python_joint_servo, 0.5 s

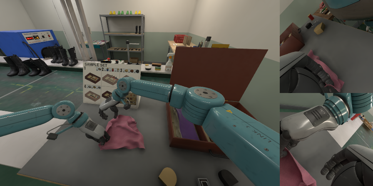R joints 92 -5 -90 59 105 -55 -35, 488 161 78, 0 1 -100, -6 100 1, 32, tips 15 23 125, 21 71 126, 4 71 126. L joints 81 63 -89 116 108 -58 -58, 378 190 28, 0 0 -100, 18 98 0, 0, tips 14 -45 122, 20 -57 124, 4 -57 124. Torso joints 292. Base. Head 0 37. Camera 161 0 490, 80 0 -60, 0 -100 0
right.servo_j([1.608, -0.095, -1.578, 1.038, 1.837, -0.959, -0.614])
right.gripper.move(0.032)
right.move_thumb(0.015, 0.023, 0.125)
right.move_index(0.021, 0.071, 0.126)
right.move_middle(0.004, 0.071, 0.126)
left.servo_j([1.412, 1.097, -1.546, 2.019, 1.886, -1.004, -1.013])
left.gripper.move(0.000)
left.move_thumb(0.014, -0.045, 0.122)
left.move_index(0.020, -0.057, 0.124)
left.move_middle(0.004, -0.057, 0.124)
torso.move(0.292)
base.move(0.000, 0.000, 0.000)
head.move(0.001, 0.649)

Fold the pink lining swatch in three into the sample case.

right.servo_j([1.633, -0.025, -1.570, 1.088, 1.897, -1.002, -0.693])
right.gripper.move(0.033)
right.move_index(0.021, 0.070, 0.126)
left.servo_j([1.412, 1.097, -1.546, 2.020, 1.885, -1.004, -1.012])
left.move_thumb(0.016, -0.052, 0.119)
left.move_index(0.020, -0.049, 0.122)
left.move_middle(0.004, -0.055, 0.123)
head.move(0.003, 0.648)
